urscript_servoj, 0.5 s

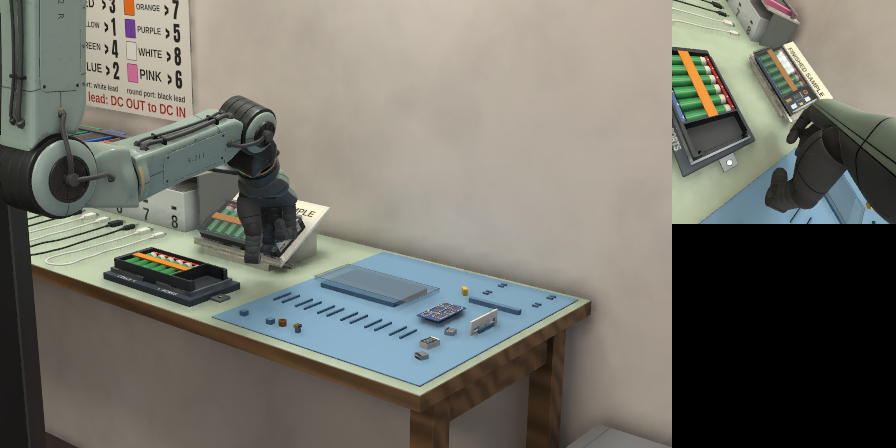R joints -65 -12 110 14 -68 -32, 190 369 57, 5 -7 -100, -7 100 -7, 28, tips 22 24 129, 22 89 130, 8 52 90, -13 48 80. Torso joints 800. Camera 739 -1201 596, -25 93 -28, 96 26 0
servoj([-1.1265, -0.2149, 1.9224, 0.2526, -1.1901, -0.5587])
rq_move(194)
set_thumb([0.022, 0.024, 0.129])
set_index([0.022, 0.089, 0.130])
set_middle([0.008, 0.052, 0.090])
set_ring([-0.013, 0.048, 0.080])
set_torso([0.800])

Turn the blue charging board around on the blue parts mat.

servoj([-0.7603, -0.0071, 1.7094, 0.5436, -1.4447, -1.2800])
rq_move(193)
